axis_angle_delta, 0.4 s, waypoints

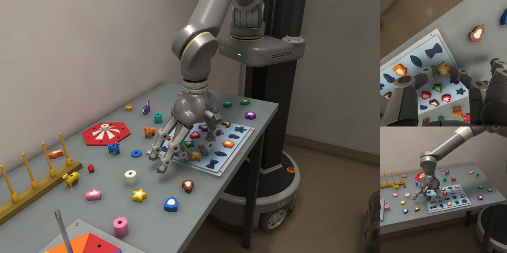R 591 475 838, 0 0 -100, 100 -2 0, 25, tips 0 -26 176, 30 111 167, 0 22 178, -30 110 168. Base. Camera 910 1042 1278, -41 -77 -49, -88 48 -2

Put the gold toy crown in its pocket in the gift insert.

position: 0.0 0.0 0.8; rotation: 0.15 -0.22 -0.96 0.2; gripper: 1.1; thumb: 0.0 0.2 -0.1; index: 0.0 0.0 0.0; middle: 0.0 -0.4 -0.1; ring: 0.0 0.0 0.0
base: 0.0 0.0 -0.1
